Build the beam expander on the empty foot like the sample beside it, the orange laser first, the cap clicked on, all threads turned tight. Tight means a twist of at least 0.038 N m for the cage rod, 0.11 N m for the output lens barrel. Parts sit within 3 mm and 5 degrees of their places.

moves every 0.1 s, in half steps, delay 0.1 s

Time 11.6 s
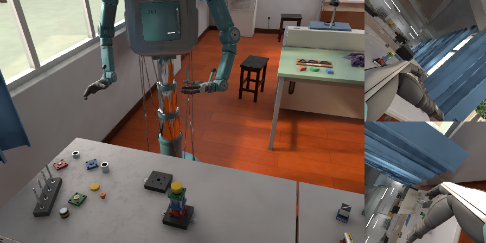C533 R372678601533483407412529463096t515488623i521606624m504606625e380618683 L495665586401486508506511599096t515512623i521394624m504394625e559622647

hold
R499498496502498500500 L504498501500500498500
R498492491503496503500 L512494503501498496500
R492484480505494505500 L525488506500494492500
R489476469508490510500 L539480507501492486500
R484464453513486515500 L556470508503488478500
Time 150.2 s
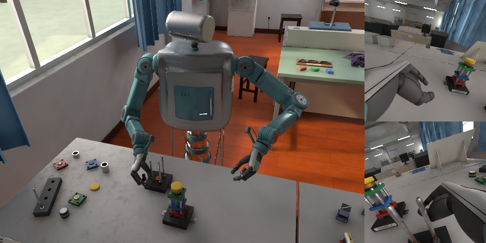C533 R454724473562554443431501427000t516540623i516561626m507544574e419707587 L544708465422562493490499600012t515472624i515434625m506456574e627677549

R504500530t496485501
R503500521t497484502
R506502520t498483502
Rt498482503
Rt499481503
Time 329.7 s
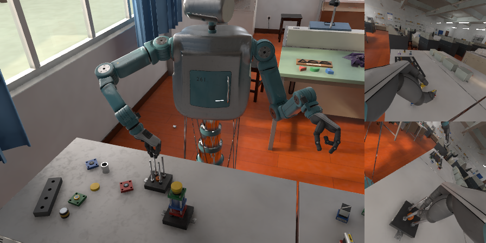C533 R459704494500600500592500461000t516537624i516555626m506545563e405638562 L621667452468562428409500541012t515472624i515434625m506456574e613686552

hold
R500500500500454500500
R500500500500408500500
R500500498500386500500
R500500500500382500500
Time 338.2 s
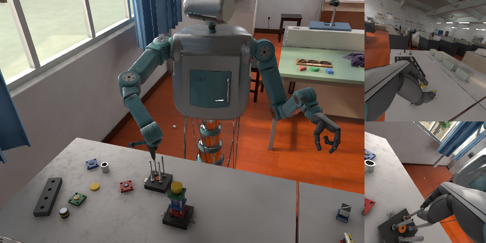C533 R460704494500600501497499600002t516535624i516557626m507545563e437635529 L621667452468562428409500541012t515472624i515434625m506456574e613686553

Rt500496500i499507499m500499503
Rt499498500i499506499m500499504
Ri499504499m500499508
Ri500501500
R500500500500518500500i500499500m500500504
R500500500500562500500m500500502
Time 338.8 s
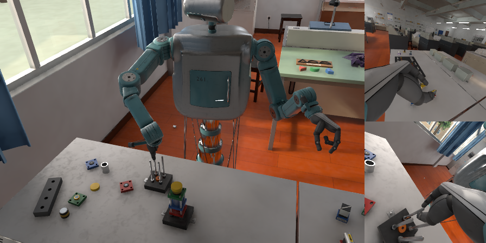C533 R460704494500600501498499600006t515532624i515563626m507544570e437635529 L621667452468562428409500541012t515472624i515434625m506456574e613686553

R498502500500600500500m499500502
R498502500500616500500e435508543
R498500500500618500500m500500502
R500498500500618500500m500500502
R500498500498618500500m500500502e417498580
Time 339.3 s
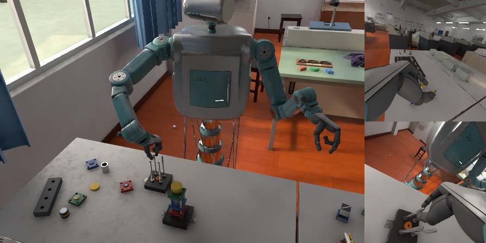C533 R459704494499600500579500562006t515532624i515562626m506543573e420637541 L621667452468562428409500541012t515472624i515434625m506456574e613686553

R500500500498618498500
R500500500498614498500
R500500500498604498500e447478572
R500500502498594500500
R500500502498584500500
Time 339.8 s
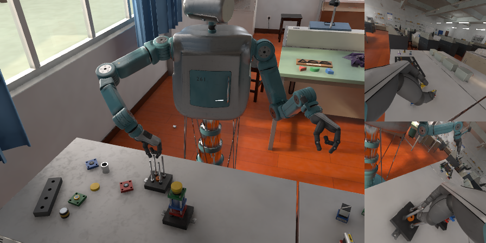C533 R459704494499600500597501474006t515532624i515562626m506543574e406635558 L621667452468562428409500541012t515472624i515434625m506456574e613686553

R502498502500574498500
R504498501500568498500e488502526
R504500501500568498500e494528527
R502502500500576498500e499552531
R498500500498584500500
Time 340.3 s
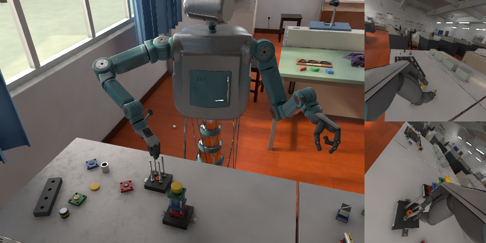C533 R460704494500600501553501415006t515532624i515562626m506543574e402637568 L621667452468562428409500541012t515472624i515434625m506456574e613686553

R497500497498592502500
R499498496498604502500
R498500498500614500500
R498500500500620500500
R500500500500598502500t500504500i500495500
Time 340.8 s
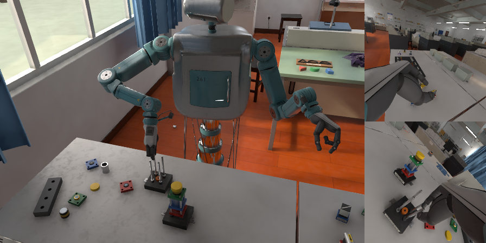C533 R459704494501600500465500406006t515532624i515562626m506543574e411651561 L621667452468562428409500541012t515472624i515434625m506456574e613686553

R502500500500552502500
Rt500504500i501494500
Rt500504500i501494500
Rt500502500i501494500
Ri500497499
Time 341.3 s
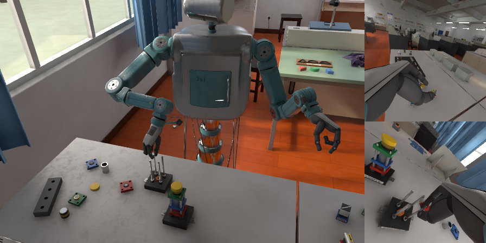C533 R459704494500600499436500423000t515536624i516556626m506543574e416654557 L621667452468562428409500541012t515472624i515434625m506456574e613686553

Rt501506498i501494497m500500498
Rt501510496i502490495m500500497
Rt501511496i502490495
Rt501512496i502488495m500500497
R500500500500480500500i502488496m500500497
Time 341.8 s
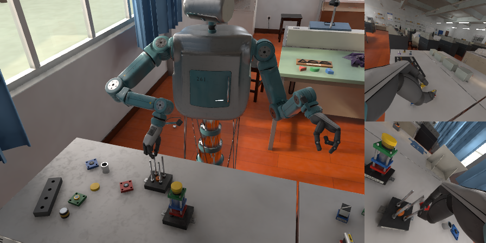C533 R459704494500600500436500423000t515537624i517555625m506544572e416654557 L621667452468562428409500541012t515472624i515434625m506456574e613686553

R500500498500434500500m500500497
R500500500500398500500m500500497
R500500500500384500500e442438557
R500500500500386500500m500500497
R502500500500400498500e469440520
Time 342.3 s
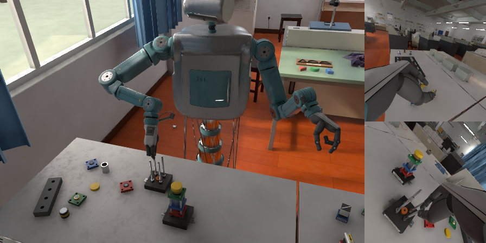C533 R459704494499600500503500400000t515537624i517555626m506544567e404643568 L621667452468562428409500541012t515472624i515434625m506456574e613686553

R502500500500410498500t502511497m500500497e481434494
R500500500500418498500
R498500500500426500500e500464480
R498500500500430500500m500501498
R498500500500428500500
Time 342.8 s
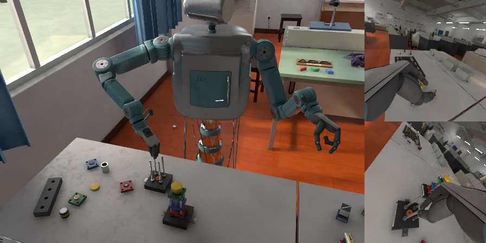C533 R459704494499600500571500430000t516537624i517555626m506544564e402632564 L621667452468562428409500541012t515472624i515434625m506456574e613686553

R500500500500422500500e520510464
R502500500500414500500
R502500500500404500500
R500502500502392500500
R500502500502384500500e570510415
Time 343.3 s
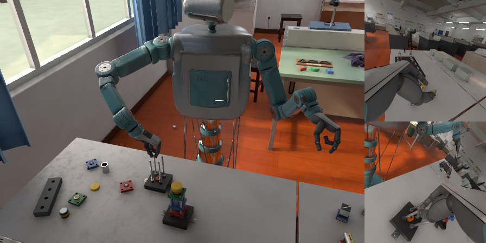C533 R459704494500600499600500500000t516538624i517555626m506545563e411636551 L621667452468562428409500541012t515472624i515434625m506456574e613686553

R500500502502382500500
R500500502502380502500
R500500502502380502500e585494431
R500500502500380502500
R500500502500380502500
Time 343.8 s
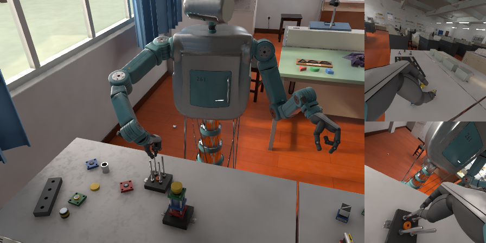C533 R460704494501600500548500587000t516538624i517555626m506545563e431635533 L621667452468562428409500541012t515472624i515434625m506456574e613686553

R500500500502406502500
R500500500502452502500
hold
R500500500500498502500
R500500500
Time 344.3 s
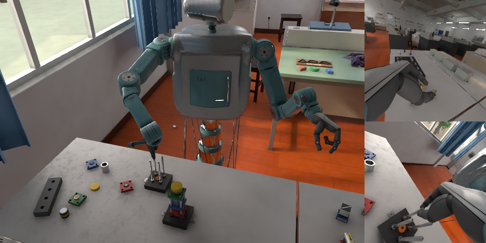C533 R460704494501600500497500600000t516538624i517555626m506545563e437635529 L621667452468562428409500541012t515472624i515434625m506456574e613686553

Rt500505499i501493498
Rt501500500i500499500
Rt500499500i500501500
Rt500498500i500502500
Rt500498500
Rt500497500i500503500
Rt500496500i499505499m500499504
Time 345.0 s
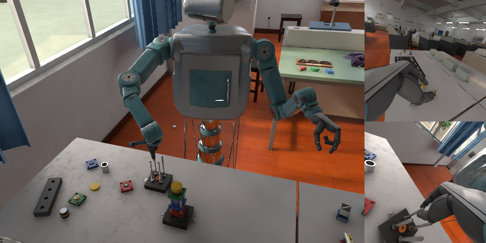C533 R460704494500600500497500600002t516534625i517558626m506545563e437635529 L621667452468562428409500541012t515472624i515434625m506456574e613686553

Rt500498500i499504499
Rt499499500m500499508
Ri499501500
R500500500500526500500e493496503
R500500500500572500500m500500502
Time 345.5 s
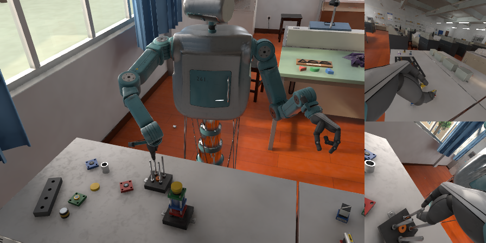C533 R460704494500600500503500600006t515532625i516562625m506543571e436634529 L621667452468562428409500541012t515472624i515434625m506456574e613686553

R498500500500606500500m500500502
R498502500500616498500m500500502e432510546
R500500498500618498500m500500502
R500500500500618500500m500500502
R500498500500618500500e416492582
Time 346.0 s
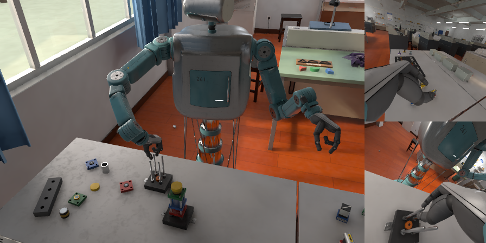C533 R460704494500600500581500558006t515532625i515562626m506543573e424636538 L621667452468562428409500541012t515472624i515434625m506456574e613686553

R498498500498618500500
R500498500498612498500
R500500500498602498500e452480567
R500500500498592500500
R500498500498580500500e476470534
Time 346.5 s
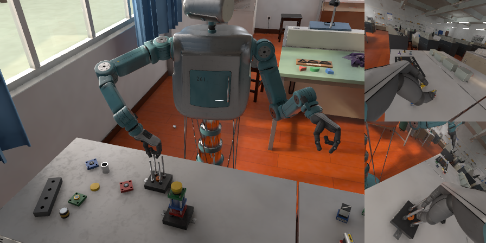C533 R459704494499600500590501456006t515532625i515562626m506543574e404632560 L621667452468562428409500541012t515472624i515434625m506456574e613686553

R502500502498572498500
R503500503500566498500e488500524
R503500503500568498500e494530527
R500500500500576498500e500556529
R498500498498582500500e507568522
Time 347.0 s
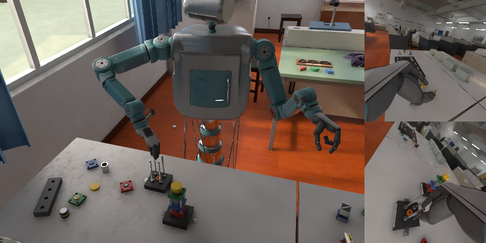C533 R460704495500600501545501411006t515532625i515562626m506543574e402635567 L621667452468562428409500541012t515472624i515434625m506456574e613686553

R497500497498594502500
R498498498500606502500
R498498498500616500500
R500500498498620500500
R500500500500594502500t500505500i501495500e556538443
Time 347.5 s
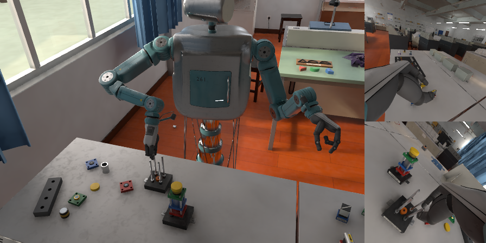C533 R459704494501600500453500412006t515532625i515562626m506543574e411651560 L621667452468562428409500541012t515472624i515434625m506456574e613686552

R502500500500546502500
R500500500t500505500i501495500
R500502502502502502500t500501500i500494500
Ri500495500
Rt500502499i500498499
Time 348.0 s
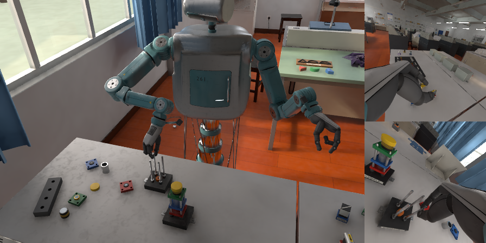C533 R459704494500600500435499424000t515535625i516556626m506543574e415653556 L621667452468562428409500541012t515472624i515434625m506456574e613686553

R500502500t501507498i501496498m500500499
Rt501512496i501492496m500500497
Rt501513496i502489496
Rm500500497
Rm500500497
Rm500500497
R500500500500474500500m500500497
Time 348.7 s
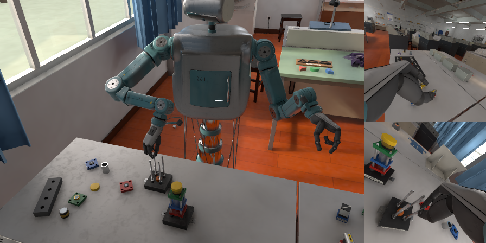C533 R459704494499600500435500424000t515537624i517555625m506543570e415653556 L621667452468562428409500541012t515472624i515434625m506456574e613686553

R500500498500428498500
R500500500500394498500m500500497
R500500500500382500500e444440557
R500500500500388500500
R500500500500402498500m500500497e473434512
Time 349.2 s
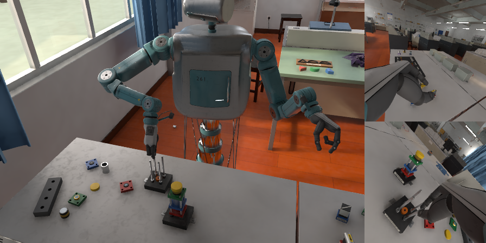C533 R459704494499600501506501400000t515538624i517555625m506544566e403641567 L621667452468562428409500541012t515472624i515434625m506456574e613686553

R502502500500412498500e485426486
R500500500500422498500e496428472
R498500500500432498500m500501499
R498500498500438500500
R500502500500436500500
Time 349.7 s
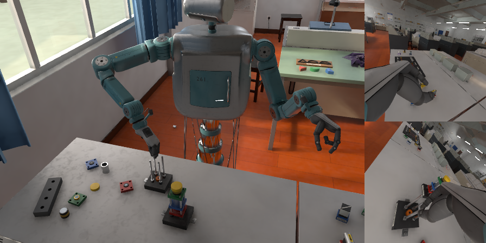C533 R459704494500600500571500429000t515538624i517555625m507544563e402628563 L621667452468562428409500541012t515472624i515434625m506456574e613686553

R500502500500428500500
R500500500500418500500e525520461
R502500500500408500500
R502502500500396500500
R502500500502386500500e565516418
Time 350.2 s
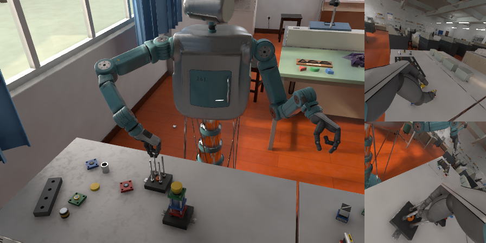C533 R459704494500600500599500484000t516538624i517556626m507545563e407631555 L621667452468562428409500541012t515472624i515434625m506456574e613686553

R502500500502380500500
R502502500502380500500e586502419
R500500502500380502500
R500500502500380502500
R500500502502380502500e572492455
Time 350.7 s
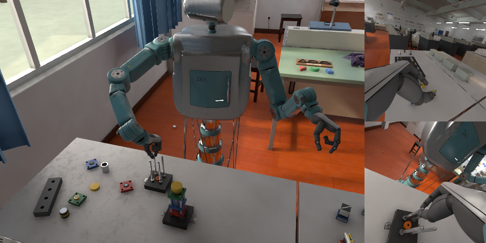C533 R460704494501600499554500584000t516538624i517556626m507545563e430634533 L621667452468562428409500541012t515472624i515434625m506456574e613686552

R500500500502394502500
R500500500501438504500
R500500500500478502500
R500500500500496502500
hold
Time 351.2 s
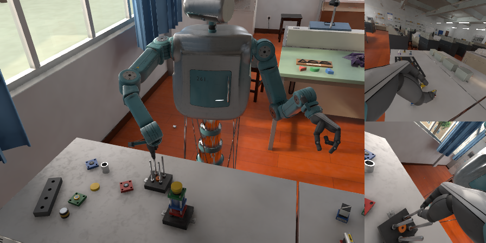C533 R460704494501600500497500600000t516538624i517556626m507545563e437632529 L621667452468562428409500541012t515472624i515434625m506456574e613686553

Rt500507498i501493497
Rt500502500i500498500
Rt500499500i500501500
Rt500499500i500501500
Rt500498499i500502499
Rt500497500i500502500
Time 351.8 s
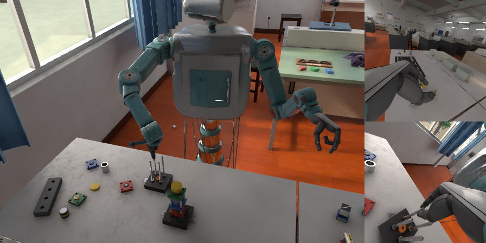C533 R460704494500600500497500600000t516536625i516558626m507545563e437632529 L621667452468562428409500541012t515472624i515434625m506456574e613686553

Rt500496500i499504500
Rt500497500m500500501
Rm500499505
Rm500499504
R500500500500514500500m500499507
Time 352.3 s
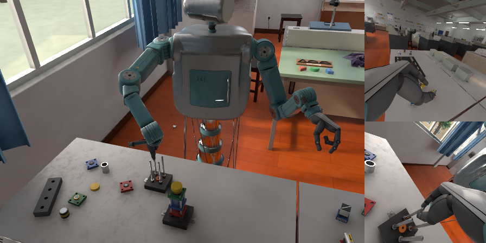C533 R460704494500600500497500600005t516533624i516562626m507544566e437632529 L621667452468562428409500541012t515472624i515434625m506456574e613686553

R500500500500558500500m500500505
R498502500500598500500m500500505e455508527
R498502500500614498500
R500500500498618498500m500500502e420502556
R500498500498618500500m500500502
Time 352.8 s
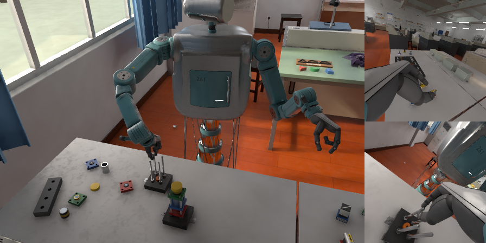C533 R460704494500600500562500579005t516533624i516562626m507543572e425634537 L621667452468562428409500541012t515472624i515434625m506456574e613686553

R500498500500618498500
R500500500500618498500e422488585
R498500500498614498500
R500498500498604498500
R500498500498594500500e462468553
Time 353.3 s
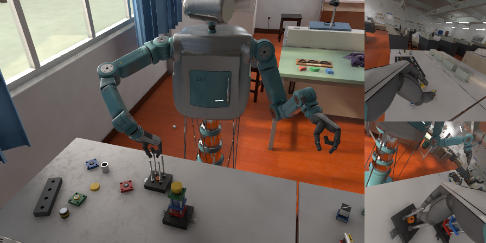C533 R459704494499600500599501485005t516533624i515562626m507543574e406631556 L621667452468562428409500541012t515472624i515434625m506456574e613686553

R500500500498582500500
R502500502498570498500
R503500503500562498500
R502500502500558498500e492506519
R502500500500562498500e495536523
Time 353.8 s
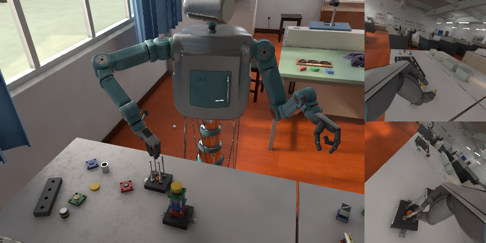C533 R459704494500600500568500427005t516533624i515562626m507543574e402626563 L621667452468562428409500541012t515472624i515434625m506456574e613686552

R500500500500572500500e498560528
R498498498500580500500e506568520
R497500497498594500500
R498500498498608500500
R498498498498616502500
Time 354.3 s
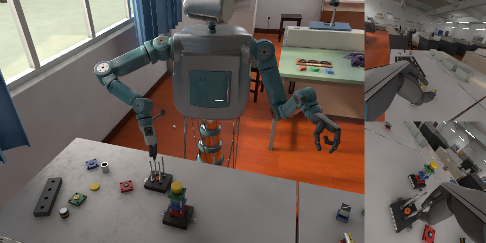C533 R459704494500600501502501400005t516533624i515562626m507543574e405641564 L621667452468562428409500541012t515472624i515434625m506456574e613686553

R500500498500618502500i500498500e561550430
R500500500500588502500t500504500i501494500
R502500500500542502500e528508467
Ri501494500
Rt499504500i500494499
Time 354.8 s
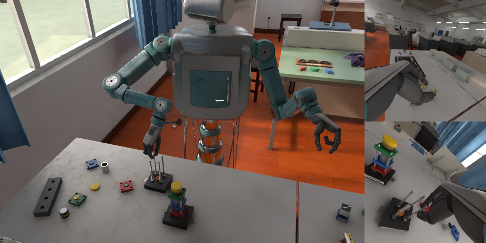C533 R459704494500600499435499424000t516535624i516557626m507543574e414648554 L621667452468562428409500541012t515472624i515434625m506456574e613686553

Rt499500500i500497499
Rt500504499i501494498m500500499
R500500500t501508497i502491496m500500497
Rt501511496i502489496
Rm500500497
Ri502489496m500500497
R500500500500470500500m500500497
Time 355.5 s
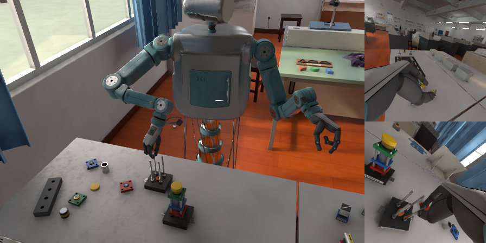C533 R459704494500600500436500423000t516537624i517555625m507543570e414648554 L621667452468562428409500541012t515472624i515434625m506456574e613686553

R500500500500424500500m500500497
R500500500500394500500
R500500500500384500500i501489496m500500497
R500500500500390498500e463444539
R500500500500404498500
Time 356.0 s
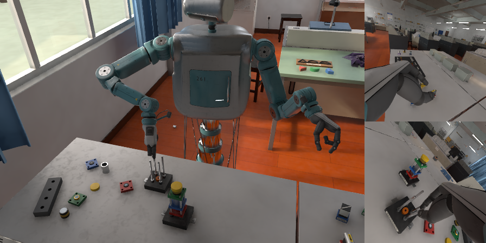C533 R459704494499600500517500401000t515537624i517555625m507543566e403637566 L621667452468562428409500541012t515472624i515434625m506456574e613686553

R500500500500414498500m500500497e490454498
R500500500500424498500e498450483
R498500500500432500500
R498500500500438502500t502510497m500501499
R498500500500438500500
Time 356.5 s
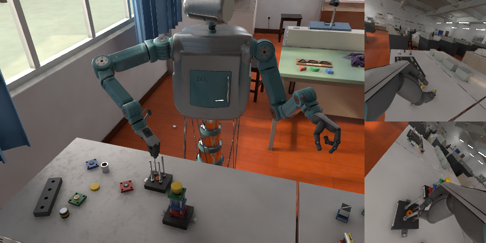C533 R459704494500600500574500433000t516537624i517555625m507544563e402628563 L621667452468562428409500541012t515472624i515434625m506456574e613686553

R498500500500428500500
R500500500500416500500
R502500500500408500500e537520445
R502500500502396500500
R502500502502386500500
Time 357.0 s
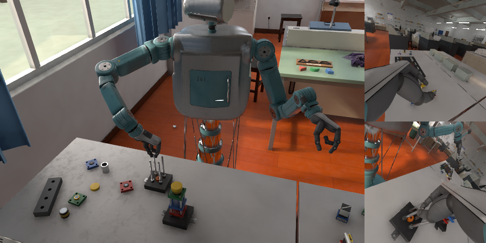C533 R459704494500600500600500504000t517538624i517555626m507544563e410633551 L621667452468562428409500541012t515472624i515434625m506456574e613686553

R500500502502382500500e576510417
R500500502502380502500
R500500502500380502500
R500500502502380502500t499509497m500501500e581494440
R500500502502380502500
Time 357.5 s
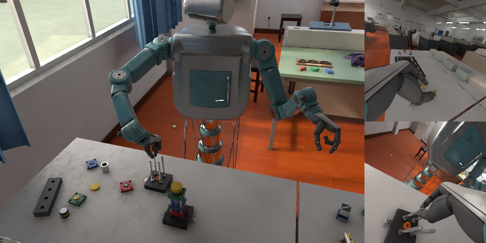C533 R460704494501600499545500589000t517538624i517555626m507545563e430634533 L621667452468562428409500541012t515472624i515434625m506456574e613686553

R500500500502394502500
R500500500502436502500
hold
hold
hold
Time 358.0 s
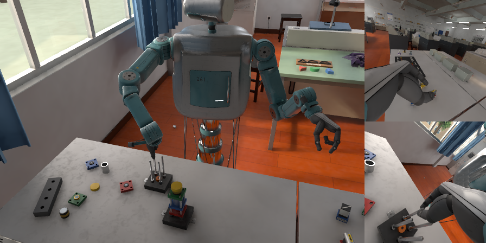C533 R460704494501600501497499600000t517538624i517555626m507545563e437633529 L621667452468562428409500541012t515472624i515434625m506456574e613686552

Rt499506498i501492497
Rt500501500i500498500
Rt500499500i500501500
R500500500t500499500i500501500
Rt500498500i500502500
Rt500497500i500502500
Rt500497500i500503500
Rt500499500
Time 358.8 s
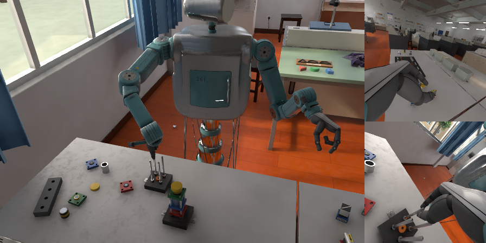C533 R460704494500600501497499600003t517534624i516558626m507545563e437633529 L621667452468562428409500541012t515472624i515434625m506456574e613686552

Rt499499500i499503499m500498503
Rm500499504
R500500500500514500500t499499500m500500506
R500500500500556500500m500500504e479500512
R500500500500596500500m500498505
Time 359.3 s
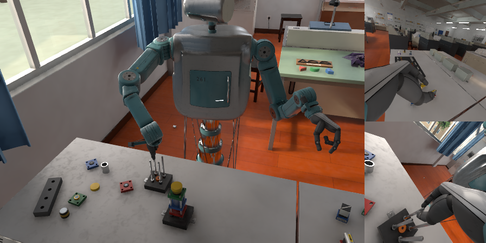C533 R460704494500600500505500600005t516533624i516562625m507544568e435633530 L621667452468562428409500541012t515472624i515434625m506456574e613686552

R498500500500616500500m499498504
R498500500500618500500m499499504e424504557
R498500500500618500500
R500500500498618498500e415494579
R500500500498618498500m500501501
